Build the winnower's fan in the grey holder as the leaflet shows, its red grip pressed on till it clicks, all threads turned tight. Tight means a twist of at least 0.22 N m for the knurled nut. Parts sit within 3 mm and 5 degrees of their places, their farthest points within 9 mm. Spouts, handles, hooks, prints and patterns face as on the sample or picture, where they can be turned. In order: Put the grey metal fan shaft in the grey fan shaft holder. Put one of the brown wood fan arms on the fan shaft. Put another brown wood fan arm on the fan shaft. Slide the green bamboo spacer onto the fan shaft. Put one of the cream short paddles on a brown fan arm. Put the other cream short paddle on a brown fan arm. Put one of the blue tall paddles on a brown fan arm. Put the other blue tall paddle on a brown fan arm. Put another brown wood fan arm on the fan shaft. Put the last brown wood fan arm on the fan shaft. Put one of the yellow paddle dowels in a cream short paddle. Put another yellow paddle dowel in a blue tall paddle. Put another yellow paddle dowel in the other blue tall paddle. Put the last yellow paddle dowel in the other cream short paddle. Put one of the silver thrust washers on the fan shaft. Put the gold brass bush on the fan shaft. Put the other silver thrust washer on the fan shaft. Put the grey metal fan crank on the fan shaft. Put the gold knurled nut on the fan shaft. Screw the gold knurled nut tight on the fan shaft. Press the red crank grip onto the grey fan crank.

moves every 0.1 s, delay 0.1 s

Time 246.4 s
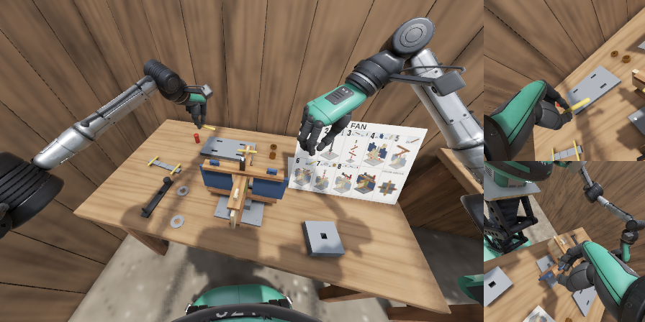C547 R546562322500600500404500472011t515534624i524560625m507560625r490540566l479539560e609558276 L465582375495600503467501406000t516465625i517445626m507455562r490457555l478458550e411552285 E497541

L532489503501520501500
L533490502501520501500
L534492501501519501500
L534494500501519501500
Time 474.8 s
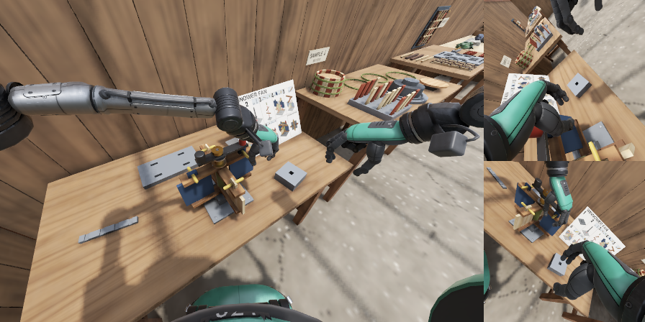C546 R567573319500600500431500573050t515514624i524579625m506579625r490540566l478539559e622564239 L516587336494599509417500445037t515479624i524427625m506427625r490460566l479461559e420520292 E497541

L497500518511500507500
L496500514508500505500
L498499509505500503500r500500499
L500499505
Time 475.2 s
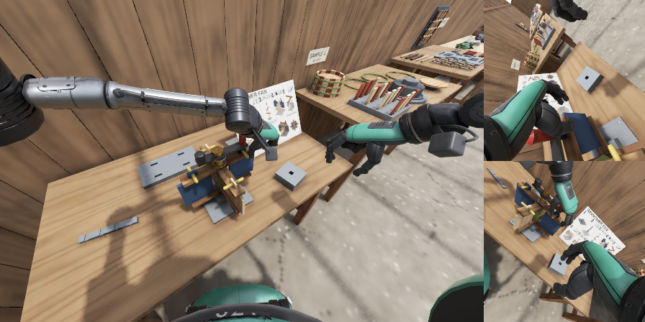C547 R567573319500600500431500573050t515514624i524579625m506579625r490540566l478539559e622564239 L515587343485596523417500445042t515482624i524425625m506425625r490460567l479461560e424518293 E497541

L500499502501500501500
hold
hold
L500500500
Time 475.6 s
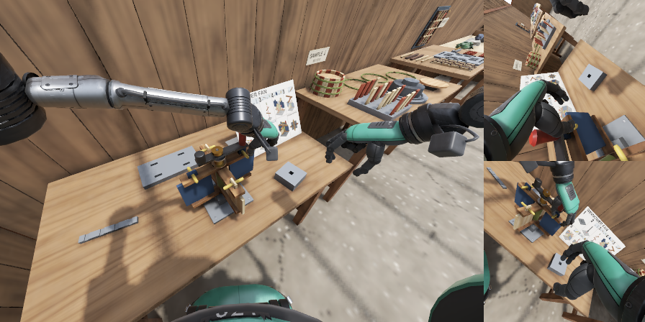C547 R567573319500600500431500573050t515514624i524579625m506579625r490540566l478539559e622564239 L515586344483595525416500445042t515482624i524425625m506425625r490460566l479461560e425518293 E497541

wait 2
L500505500
L500509499
L501514499
L501515500
L500514501e504504502
